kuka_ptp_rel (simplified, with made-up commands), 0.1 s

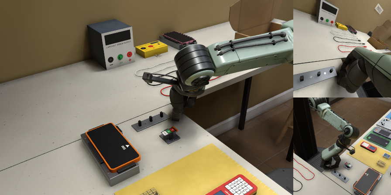R joints 10 19 70 -37 -101 120, 542 -218 -3, 11 -12 -99, -64 -77 2, 0, tips 22 43 128, 24 68 131, 8 53 83, -14 50 74. Torso joints 738. Camera 893 336 461, -36 -77 -52, -89 46 -6

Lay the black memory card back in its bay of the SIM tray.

PTP_REL {A1 -0.01, A2 -0.09, A3 0.81, A4 -0.09, A5 -0.57, A6 -0.43}
